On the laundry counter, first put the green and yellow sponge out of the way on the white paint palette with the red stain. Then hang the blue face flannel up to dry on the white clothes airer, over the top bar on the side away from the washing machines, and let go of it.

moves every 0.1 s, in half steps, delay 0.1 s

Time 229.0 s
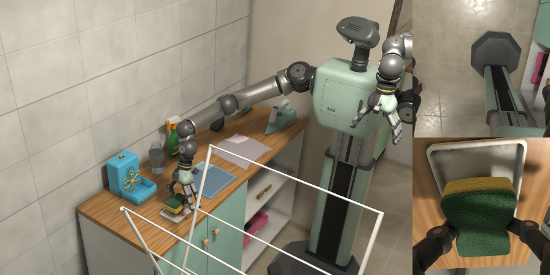C531 R475795610482596476580500440044t500469645i523596635m500530647r477594637e527720689 L648683568499600500419499559126t500576645i523426647m500426647r477426647e725614578

R501530496500498500500i500501499m500496499r500504497
R501512498t500499500i500503497m500499500r500504497
Rt500492500i500508493m500506500r500507494
R504498501501500502500t500488500m500511500r500504496
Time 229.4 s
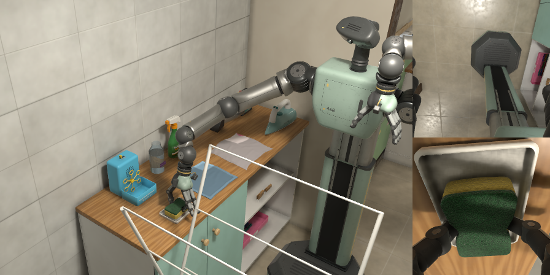C531 R474801609483596476581500441048t500467645i523593637m500533647r477597634e528722687 L648683569499600500419499559126t500576645i523426647m500426647r477426647e725614578

R504498501t500489499m500510499r500504496
Rt500491499m500508499r500504496
Rt500496500i500505495m500503500r500504496
Rt500499500
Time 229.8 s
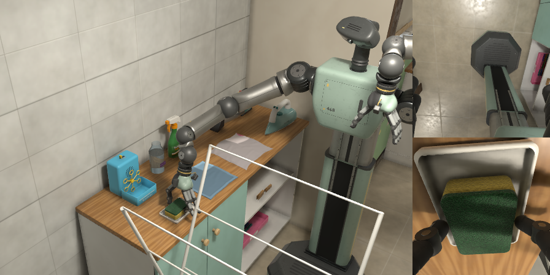C531 R474801609482596476581501441071t500455645i523598634m500544646r477599633e528722687 L648683569499600500419499559126t500576645i523426647m500426647r477426647e725614578

Rm500499500
hold
hold
R502472501r500504496
